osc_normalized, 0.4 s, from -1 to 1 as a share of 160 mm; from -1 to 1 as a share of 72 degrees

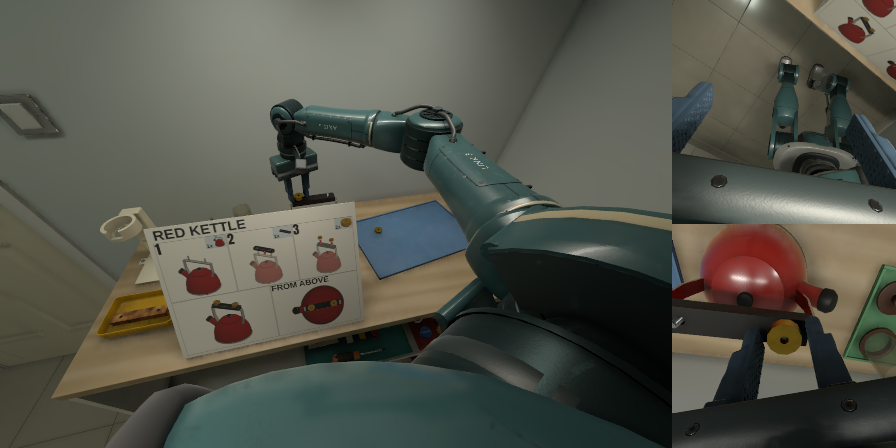R 587 -254 194, 0 1 -100, 2 100 1, 35. L 357 215 499, 0 0 -100, 0 -100 0, 110. Base. Head -34 43. Camera 98 -47 566, 60 -41 -68, -57 -82 0

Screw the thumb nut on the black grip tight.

[0.001, 0.000, 0.003, 0.000, 0.002, 0.657, 0.36, 0.000, 0.000, 0.000, 0.000, 0.000, 0.000, -1.00, 0.000, 0.000, 0.000, 0.000, 0.000]
